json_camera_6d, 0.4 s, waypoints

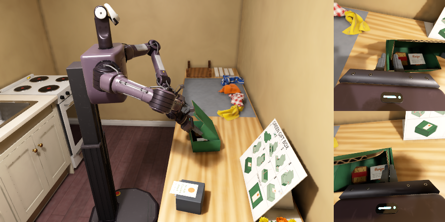R 192 124 1383, 76 57 30, -2 49 -87, 2. L 161 -11 1576, 80 57 19, -8 41 -91, 22. Base. Camera 870, -4 -89 -45
{"right": {"position": [0.192, 0.124, 1.383], "rotation": [0.650, -0.657, -0.382, -0.020, 0.487, -0.873], "gripper": 0.002}, "left": {"position": [0.161, -0.011, 1.576], "rotation": [0.592, -0.713, -0.377, -0.079, 0.413, -0.907], "gripper": 0.022}, "base": [0.000, 0.000, 0.000]}

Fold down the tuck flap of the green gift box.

{"right": {"position": [0.193, 0.127, 1.384], "rotation": [0.663, -0.649, -0.373, -0.018, 0.485, -0.874], "gripper": 0.000}, "left": {"position": [0.171, -0.034, 1.587], "rotation": [0.425, -0.730, -0.536, -0.322, 0.431, -0.843], "gripper": 0.025}, "base": [0.000, 0.000, 0.000]}
